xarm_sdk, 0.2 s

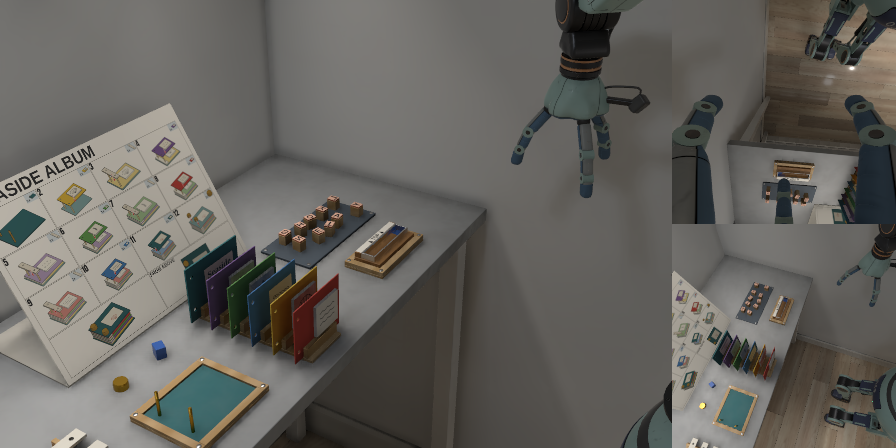R 275 -281 218, -1 -1 -100, 35 93 -1, 142, tips 0 -82 147, 71 41 147, -71 41 147. Base. Camera -108 864 779, 51 -70 -49, -81 -58 -2
arm.set_servo_cartesian([275.3, -281.4, 218.2, -179.5, -0.4, 159.2])
arm.set_gripper_position(850)
arm.move_thumb(0.0, -81.8, 146.7)
arm.move_index(70.7, 40.8, 146.7)
arm.move_middle(-70.7, 40.8, 146.7)
base.move(0.0, 0.0, 0.0)

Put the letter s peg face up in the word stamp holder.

arm.set_servo_cartesian([307.0, -244.0, 196.2, -179.7, 0.1, 148.7])
